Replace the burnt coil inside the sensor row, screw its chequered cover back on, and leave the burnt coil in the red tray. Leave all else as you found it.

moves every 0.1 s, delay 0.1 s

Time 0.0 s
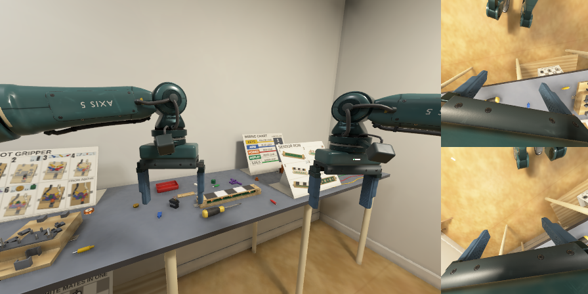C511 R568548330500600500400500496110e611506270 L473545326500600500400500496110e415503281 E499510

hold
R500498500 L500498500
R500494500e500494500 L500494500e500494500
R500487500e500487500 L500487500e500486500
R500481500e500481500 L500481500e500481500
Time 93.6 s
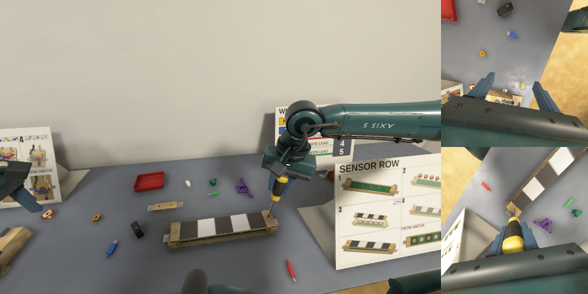C535 R541585320499600501402499521029e612524296 L396580285500600500517500401080e368541218 E492534

R501505502501442500500e501505500
R501505501501442500500e502505500
R501505501501442500500e502505500
R501505501501446500500
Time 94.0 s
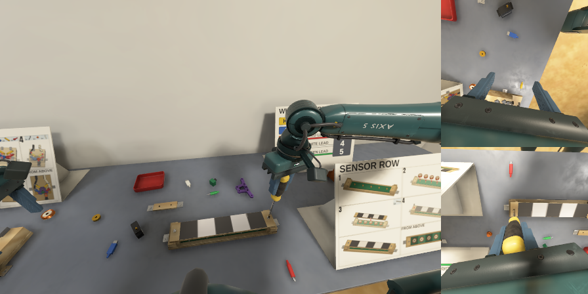C535 R541585320499600500413499450029e612525296 L396580285500600500517500401080e368541218 E492534

R500505501501465500500
R500505501501486500500
hold
hold
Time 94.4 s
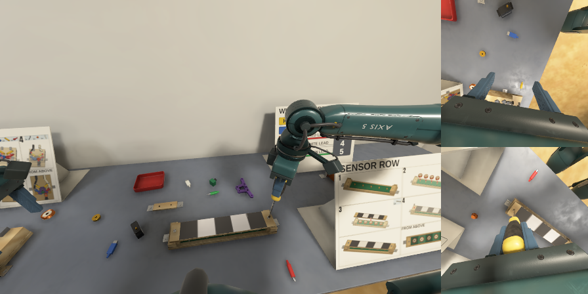C535 R541584320499600500449499414029e612526296 L396580285500600500517500401080e368541218 E492534

R501501502
R501498502501503501500
R500498501501522500500
R500498500500544500500e499494499
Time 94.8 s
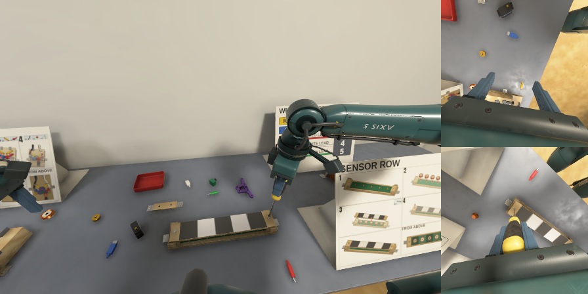C535 R541584320499600500444500417029e613526296 L396580285500600500517500401080e368541217 E492534

R500499500500554500500
R500499500500556500500
R500500500500557500500e498495500
R500500500500557500500
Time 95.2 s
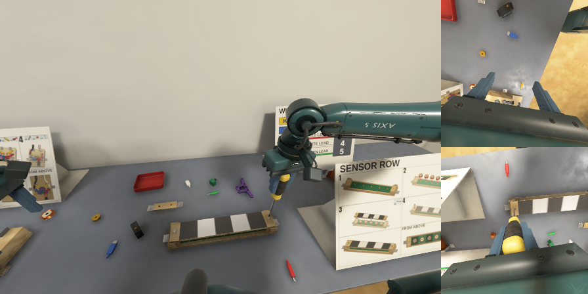C535 R541584320500600501400500491029e612524296 L396580285500600500517500401080e368541217 E492534

R500500500500557500500
R501500500500557500500e497494500
R501500500500556500500
R500499500501557500500
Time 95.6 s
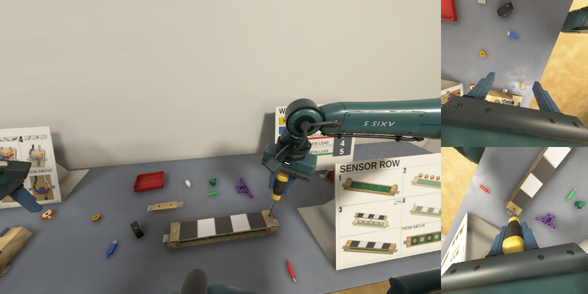C535 R541584320501600501426500567029e611522295 L396580285500600500517500401080e368541217 E492534

R500500500500557500500e498495500
R500500500500557500500
R500500500500557500500e498493499
R500500499500557500500
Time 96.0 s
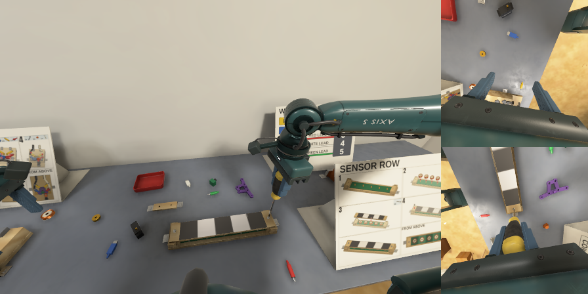C535 R541584320502600500500500600029e611519295 L396580285500600500517500401080e368541217 E492534

R500500500500557500500
R500500500500557500500e498493499
R500499500500557500500
R500499499500556499500
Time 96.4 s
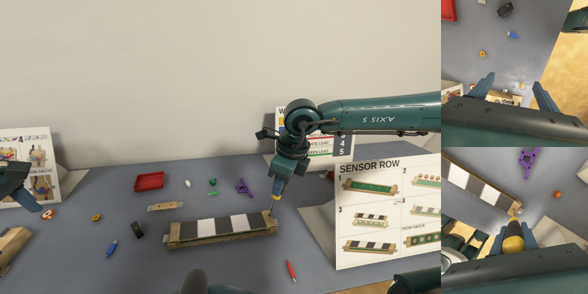C535 R541584320501600499567500574029e610518295 L396580285500600500517500401080e368541217 E492534

R500500500500556499500e498495499
R500500500500557500500
R499500500501557500500e499492497
R500500499500554500500
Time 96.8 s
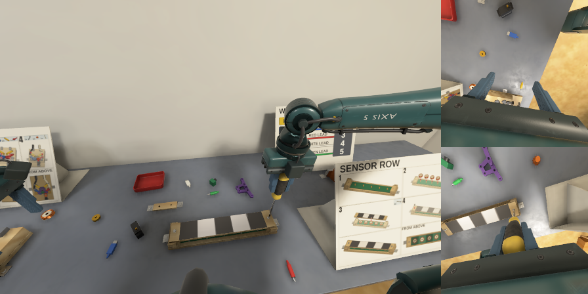C535 R541584320500600498600499490029e609515294 L396580285500600500517500401080e368541217 E492534

R500500500500543500500
R500500500500530500500
R500503500500515500500
R500506500500503500500
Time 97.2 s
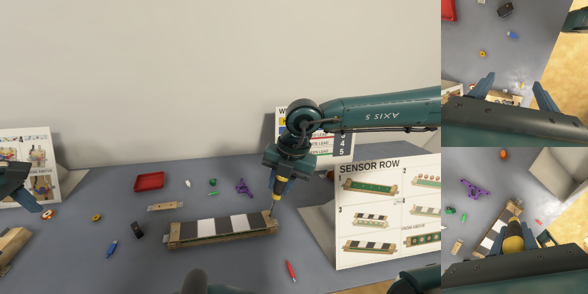C535 R541584320500600499585500447029e609514294 L396580285500600500517500401080e368541217 E492534

R500506500500491500500e498499501
R501503500500480499500
R501502500500464499500
R501502500500450499500
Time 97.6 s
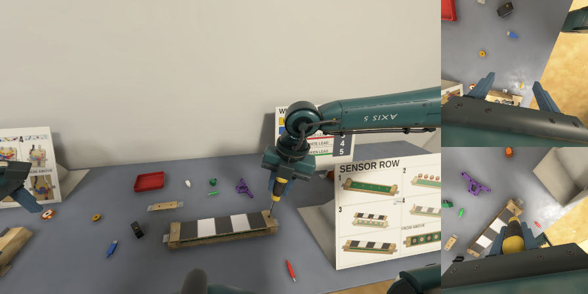C535 R541585320500600498596500472029e609514294 L396580285500600500517500401080e368541217 E492534

R501502500500444500500
R501502500500443500500e501505502
R501502500500442499500
R501502500501442499500
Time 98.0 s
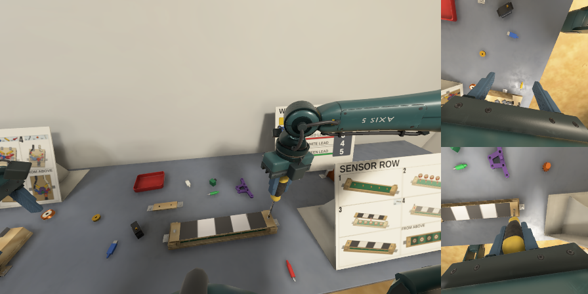C535 R541585320501600499586500551029e610517295 L396580285500600500517500401080e368541218 E492534

R502502501500442500500e501505501
R502502501500442500500
R501502501501442499500
R501502501501443499500
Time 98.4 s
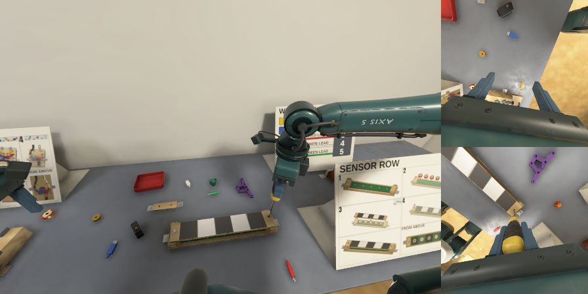C535 R541585320501600500519500598029e610519296 L396580285500600500517500401080e368541218 E492534

R501502501500443500500e500504501
R501502501500442500500
R500502501501442500500
R500502501501442500500
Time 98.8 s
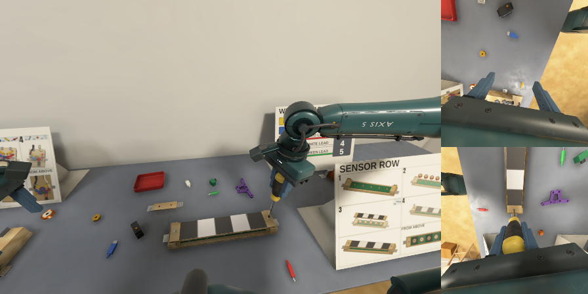C535 R541585320501600500449500586029e611521296 L396580285500600500517500401080e368541218 E492534

R500502501501443500500e501504500
R500502501500443500500
R500502501500442500500
R500502501500442500500e502505500
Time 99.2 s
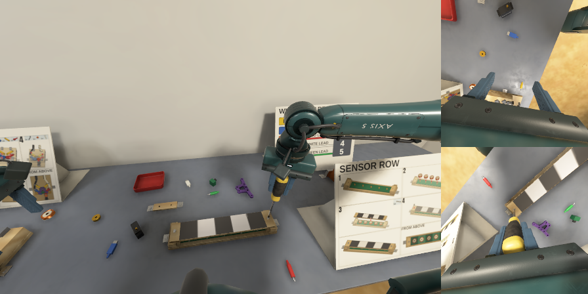C535 R541585320500600501401500510029e612524296 L396580285500600500517500401080e368541217 E492534

R501502500501442500500
R500502500501442500500
R500502500500442500500e502504500
R500502501500446500500
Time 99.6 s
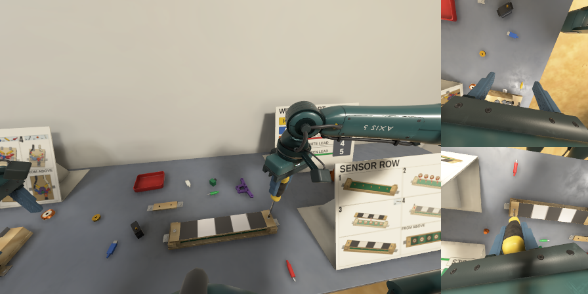C535 R541585320499600501426500433029e612525296 L396580285500600500517500401080e368541217 E492534

R501502500500466500500
R501502500500487500500
R501502500500497500500
hold
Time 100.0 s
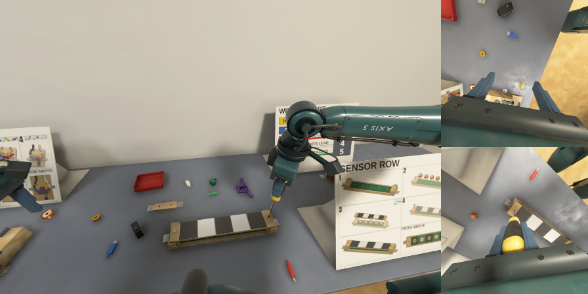C535 R541585320499600500449499414029e613526296 L396580285500600500517500401080e368541218 E492534

hold
R500498500
R500495500500504500500
R500495500500523500500e499494499
R500498500500544500500e499494499
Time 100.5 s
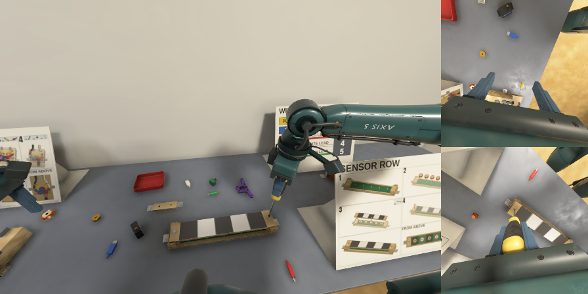C535 R541584320499600500438499422029e613525296 L396580285500600500517500401080e368541217 E492534

R500500500500554500500
R500500501500556500500e498495500
R501499500500556500500
R500499500500557500500
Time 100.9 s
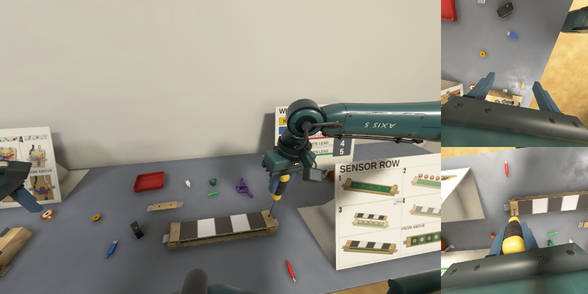C535 R541584320500600501400500491029e612523295 L396580285500600500517500401080e368541217 E492534

R500500500500557500500e497494500
R500500500500557500500
R500499500500557500500
R501500500500557500500e497494500
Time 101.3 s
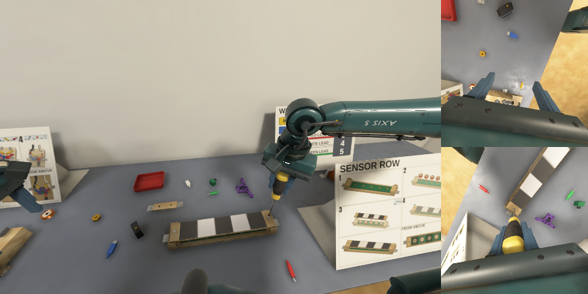C535 R541584320501600501426500568029e611521295 L396580285500600500517500401080e368541217 E492534

R501500500500557500500
R500500500500556500500
R500500499500556500500e497492499
R500500500500557500500
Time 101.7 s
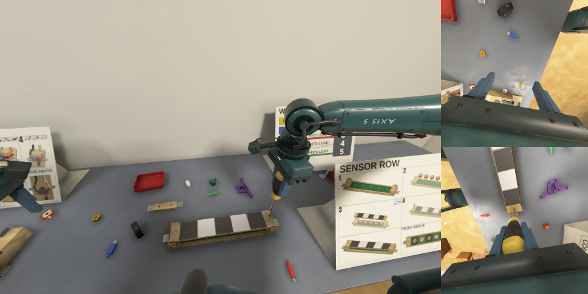C535 R541584320502600500500500600029e610519295 L396580285500600500517500401080e368541217 E492534

R500499500500557500500
R500500500500557500500
R500499500500557499500e497492499
R500499500500556499500
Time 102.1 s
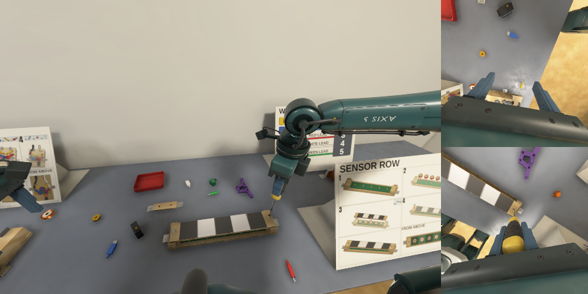C535 R541584320501600499567500574029e610517295 L396580285500600500517500401080e368541217 E492534

R499500500500557500500
R500500499500557500500e499493497
R500500499500557500500
R500499500501554500500
